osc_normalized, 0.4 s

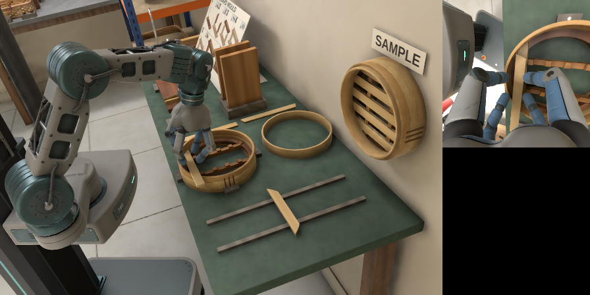R 348 126 79, -23 -11 -97, 93 -33 -18, 45, tips 0 -32 157, 31 0 157, 0 32 157, -32 0 158. Base. Camera 624 -701 720, -17 79 -59, 98 11 -15

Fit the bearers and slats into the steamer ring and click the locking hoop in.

[0.114, -0.247, 0.170, -0.082, -0.183, -0.001, 0.42, 0.000, 0.000, 0.000, 0.000, 0.000, 0.000, 0.000, 0.000, 0.000, 0.000, 0.000, 0.000, 0.000, 0.000, 0.000]
